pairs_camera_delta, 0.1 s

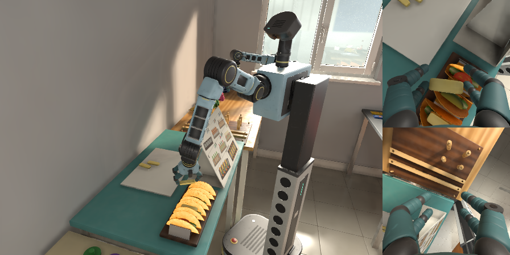R 283 -259 1724, -1 91 41, 100 -2 7, 53, tips 19 -35 131, 19 35 131, -19 35 131, -19 -35 131. L -20 218 1130, -8 61 79, 98 -11 19, 62, tips 19 39 131, 19 -39 131, -19 -42 131, -19 42 131. Base. Camera 1629, 1 -91 -42

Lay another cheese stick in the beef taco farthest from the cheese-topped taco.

R: position x=+0 y=+0 z=+0 grip=+1 thumb thumb_x=+0 thumb_y=+0 thumb_z=+0 index index_x=+0 index_y=+0 index_z=+0 middle middle_x=+0 middle_y=+0 middle_z=+0 ring ring_x=+0 ring_y=+0 ring_z=+0 | L: position x=+40 y=-1 z=+14 rotation rx=+4.6 ry=+18.2 rz=+9.5 grip=-1 thumb thumb_x=+0 thumb_y=+0 thumb_z=+0 index index_x=+0 index_y=+0 index_z=+0 middle middle_x=+0 middle_y=+3 middle_z=+0 ring ring_x=+0 ring_y=-2 ring_z=+0 | base forward=+0 left=+0 turn_left=+0.0
